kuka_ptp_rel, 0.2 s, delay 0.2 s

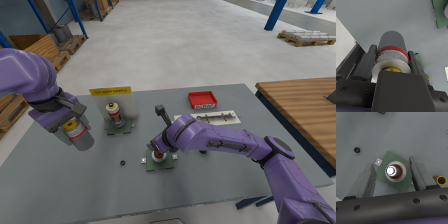R joints 60 32 121 134 -89 -116 -94, 410 -3 153, 46 35 -82, 61 -79 0, 62. L joints 156 56 45 118 -21 -107 134, 408 242 247, 0 0 -100, 79 -61 0, 55. Torso joints 736. Base. Head -7 46. Camera 131 -9 593, 69 -8 -72, -12 -99 0

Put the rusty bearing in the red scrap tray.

R: PTP_REL {A1 -2.90, A2 0.78, A3 -1.23, A4 -0.46, A5 -4.78, A6 3.14, A7 -2.41}
L: PTP_REL {A1 0.01, A2 -0.07, A3 0.02, A4 -0.09, A5 0.08, A6 -0.04, A7 -0.01}
L: GRIP(45.1)
